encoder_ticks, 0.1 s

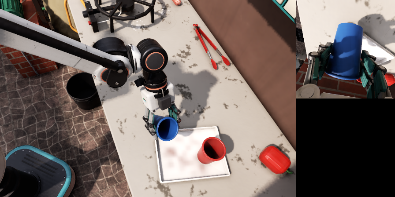R joints 52 53 134 -27 84 -102, 401 -649 117, -29 -36 -89, 78 -62 0, 69. Torso joints 210. Camera 132 -673 770, 46 15 -88, 40 -92 5
2635,2651,3570,1741,3004,891,69,210

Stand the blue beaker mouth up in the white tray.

2628,2661,3600,1638,2967,895,65,210
